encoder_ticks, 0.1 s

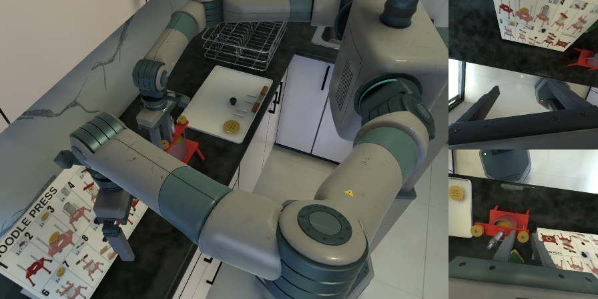R joints 87 7 -91 83 -93 88 97, 619 61 1071, 0 0 -100, 36 93 0, 42. L joints 124 55 -122 96 -72 86 -145, 600 412 1230, 0 0 -100, 0 -100 0, 128. Torso joints 856. Camera 397 749 1891, 3 -64 -77, -100 -6 0
3032,2129,1016,2990,985,3050,3149,42,3463,2679,663,3143,1231,3023,396,128,856

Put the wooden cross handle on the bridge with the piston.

3049,2130,1026,2994,999,3064,3151,42,3463,2679,663,3143,1231,3023,396,128,856
